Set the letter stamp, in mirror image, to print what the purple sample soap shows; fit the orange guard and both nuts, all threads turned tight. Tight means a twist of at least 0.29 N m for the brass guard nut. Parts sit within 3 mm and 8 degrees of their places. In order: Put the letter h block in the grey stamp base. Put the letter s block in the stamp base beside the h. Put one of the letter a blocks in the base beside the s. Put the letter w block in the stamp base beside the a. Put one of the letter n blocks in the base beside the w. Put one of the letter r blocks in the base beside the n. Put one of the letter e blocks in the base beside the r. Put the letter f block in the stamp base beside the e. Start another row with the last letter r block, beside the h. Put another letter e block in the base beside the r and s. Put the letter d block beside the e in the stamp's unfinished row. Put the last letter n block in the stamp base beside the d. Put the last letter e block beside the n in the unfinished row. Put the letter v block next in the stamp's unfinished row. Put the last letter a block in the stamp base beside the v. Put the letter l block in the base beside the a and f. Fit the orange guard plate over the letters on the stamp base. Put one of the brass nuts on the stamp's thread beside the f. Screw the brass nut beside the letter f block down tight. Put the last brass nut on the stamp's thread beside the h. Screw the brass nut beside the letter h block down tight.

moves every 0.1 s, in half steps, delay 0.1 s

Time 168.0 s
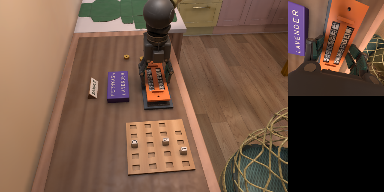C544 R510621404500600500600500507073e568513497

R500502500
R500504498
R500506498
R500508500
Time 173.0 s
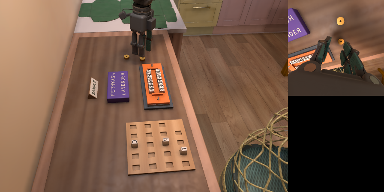C544 R497615443500600499548501588039e583523520

R492522518502484502500
R498530504502494500500
R500526498
R500516498
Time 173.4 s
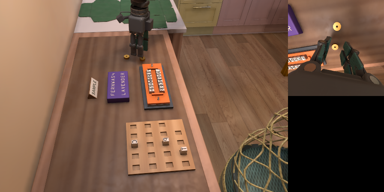C544 R496621447500600499538501592039e583527522

hold
hold
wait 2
R500502500
R500508500
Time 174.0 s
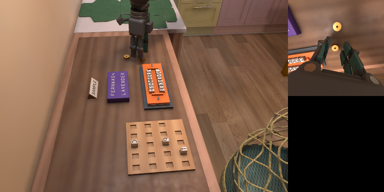C544 R496622447499600499538501592039e583527522

R498518500
R498524502e496516502
R500522502
R502514500
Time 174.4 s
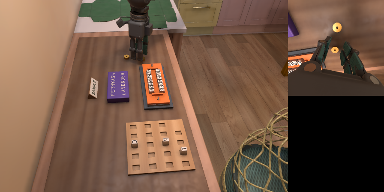C544 R495625447499600499538501592039e582529522

R500504498
R500500498
hold
R500500500500500500475
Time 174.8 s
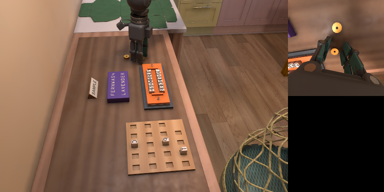C544 R496627447499600499538501592039e582530522

hold
hold
hold
hold
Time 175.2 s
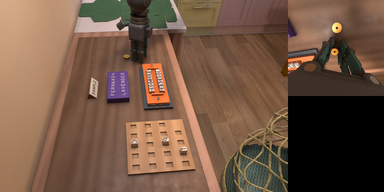C544 R496627447499600499538501592023e582530522

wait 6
R500492500
R500482500
R502462498
R502448498e512480504
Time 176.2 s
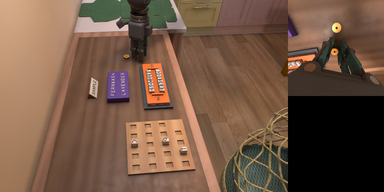C544 R496623447499600499538501592023e583528522

R500446498e510480502
R502458494500496500500e506484500
R508476478500482500500e500490496
R519492458500468500500e492496490
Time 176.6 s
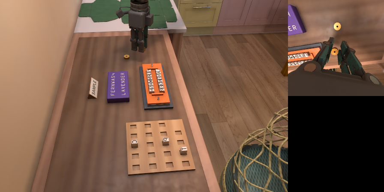C544 R496614446499600499536501593023e584525522

R527498436500452500500e482500482
R533498422500442500500e478500478
R533500428500446500500e480500480
R527502444500456500500e482502482
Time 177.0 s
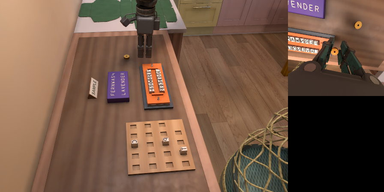C544 R503614431499600499495501600023e580524518

R514508468498474498500
R506514488498490498500
R500512498
R500508500
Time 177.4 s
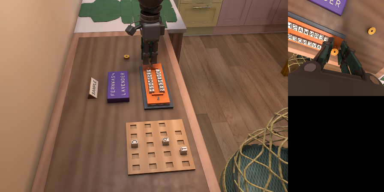C544 R505616427500600499483501599023e578525516

hold
hold
hold
R500500500
R498504500
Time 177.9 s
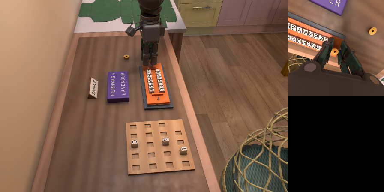C544 R505617427500600499483501599023e578525516

R498508500
R500510500
R502510500
R500508500
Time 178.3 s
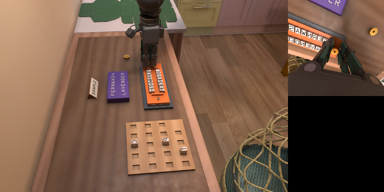C544 R505619427500600499484501599023e578526516

R500506500
hold
hold
hold
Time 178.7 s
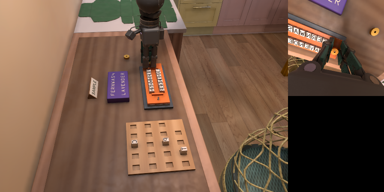C544 R505620427500600499484501599023e578526516

R500498502500514500500
R500498504500534500500e502498502
R502498508502564500500
R502498510500592500500e506484500
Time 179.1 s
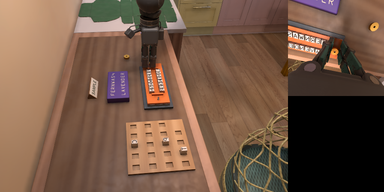C544 R504620428500600499509501600023e578525516

R504498512500604500500e508482500
R506498510502604500500e508478498
R508498510500602500500e510474498
R510498508500602500500e508476496
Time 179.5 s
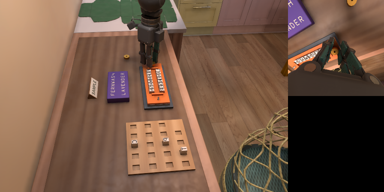C544 R506620430499600499576502565023e580521516

R510498506502604500500e506476494
R512498504500604500500e506474492
R512498502500604498500e504470490
R512498498500604498500e502470486
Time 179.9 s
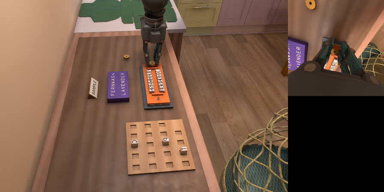C544 R508620431499600499600501494023e581515515

R510498498500602498500e502470486
R510498496500602498500e500470482
R508498494500604498500e500470480
R508498492500604498500e498468476
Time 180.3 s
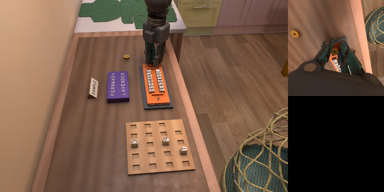C544 R511620430499600500568501426023e582509511

R506498490500604498500e498466474
R504498492500596500500e496468474
R502498494500570500500e498478482
R500498498500542500500
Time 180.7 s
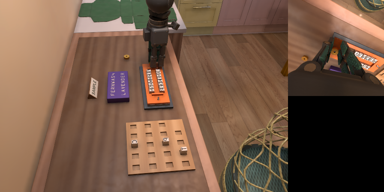C544 R512620428499600500508500400023e581503506

R500498500500520500500
R500498502500506500510
R500498502500502500505
hold
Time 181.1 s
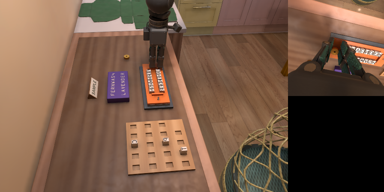C544 R512620428499600500499500400031e581501505

hold
R500498500500494500500
R500498502500482500500
R498500504500462500500
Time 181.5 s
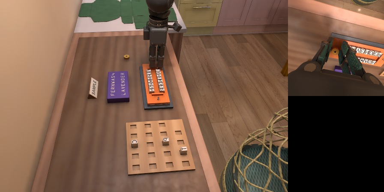C544 R512620428499600500505500400028e581502506

R498500508500432500500e502528524
R496500510500408500500e504538532
R494500510500398500500e502538528
R492500508500396500500e500534522
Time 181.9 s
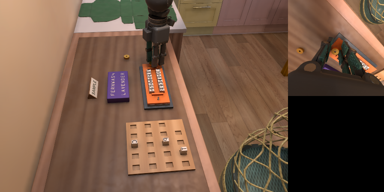C544 R511620430499600500561500421028e582508511

R490500506500398500500e500532520
R490500504500398500500e498530516
R490502502500396500500e498530514
R488500500500396500500e496530512
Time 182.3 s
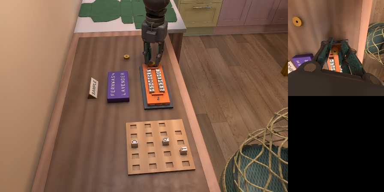C544 R508620431499600499599501486028e581515515

R490500498500398500500e496528510
R490498496500398502500e494524506
R490500492500396502500e492526504
R490500492500396500500e492522502
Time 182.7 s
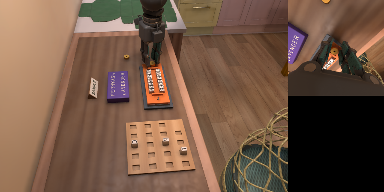C544 R506619430499600499581501559028e580521516

R492500490500396500500e492522502
R494500488500396502500e492520500
R496498488500398502500e494520502
R498500490500408500500e494518500
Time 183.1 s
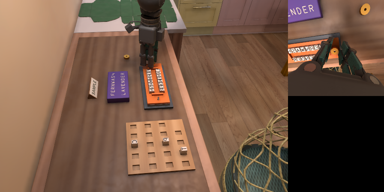C544 R505620428499600499526501596028e579524516

R498500492500434500500e496512500
R500500494500462500484e496510500
R502498498500484500500
hold
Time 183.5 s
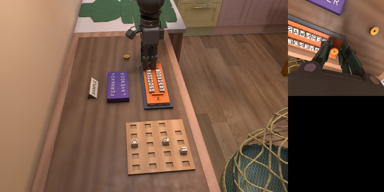C544 R505619427499600499484501599023e578527517

hold
hold
hold
R500500502500516500500
R500500504500534500500
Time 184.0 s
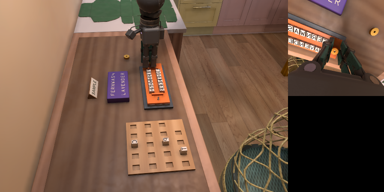C544 R505619427499600499483501599022e578527517

R502500508500564500500e504486498
R504500512500592500500e506486500
R506500512500604500500e508482500
R508500510500606500500e506482498
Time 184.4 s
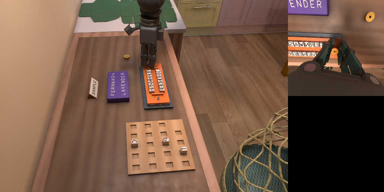C544 R505619429499600499528502596022e579525517

R510500508500604500500e508478498
R510500508500604500500e508474496
R512502506500602500500e506474494
R512502502500602500500e506474494
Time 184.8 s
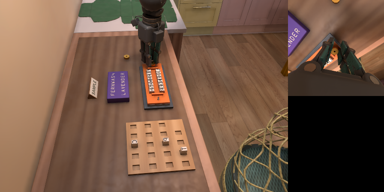C544 R507619431499600499592501540022e581518516

R512502500500602500500e504474490
R512502498500604500500e502474488
R512502496500604498500e502472486
R510502494500602498500e500470482
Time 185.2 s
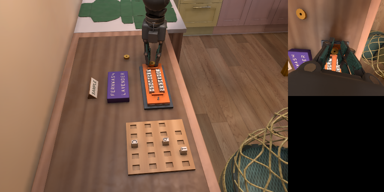C544 R509620431499600500594501465022e582512514

R508502492500602500500e500470480
R506502490500604500500e498468478
R504502490500604500500e496468474
R502502490500594500500e496470474
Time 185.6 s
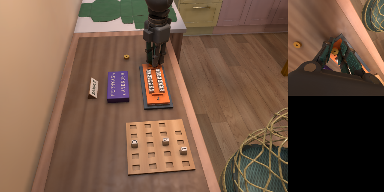C544 R511620429499600500544500410022e581506509

R500502492500570500500
R500500496498542500500
R500500500500520500500
R500500500500506500510
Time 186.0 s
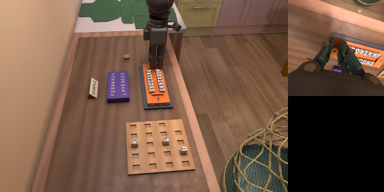C544 R512620427499600500502500400022e581502505

R498500502500500500505
hold
hold
R500500498500496500500
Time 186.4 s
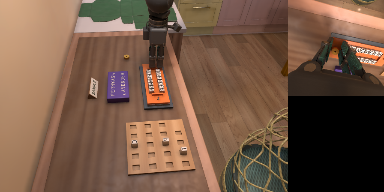C544 R511620428499600500499500400027e581502505

R500500500500482500500
R500500504500462500500e502518516
R498498508500432500500
R498500510500408500500e504534530
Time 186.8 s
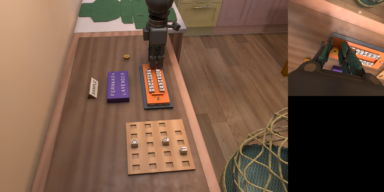C544 R511620428499600500513500401027e581503506

R494500510500398500500e502536528
R492502508500398500500e502534526
R490500506500398500500e500532520
R490500504500396500500e500530518
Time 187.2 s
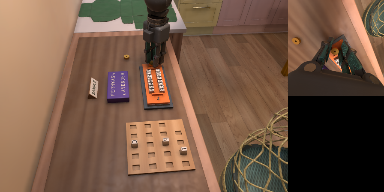C544 R510620430499600500581500442027e582512513

R490500502500396500500e498530514
R488500502500398500500e496528512
R488500498500398500500e496526510
R490500496500396502500e494524506
